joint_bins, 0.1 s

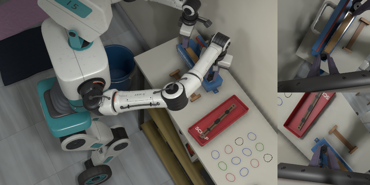R joints 113 29 -111 67 -68 90 166, 571 -225 87, 1 0 -100, -74 67 -1, 24. L joints 99 -3 -83 50 93 -101 -168, 544 -19 86, 0 0 -100, -67 -74 -1, 24. Torso joints 262. Base. Camera -54 -970 1620, 17 45 -88, 93 -37 -1

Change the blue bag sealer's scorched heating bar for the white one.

127 129 130 129 127 128 114 70 128 128 129 128 128 128 143 68 128 128 128 128
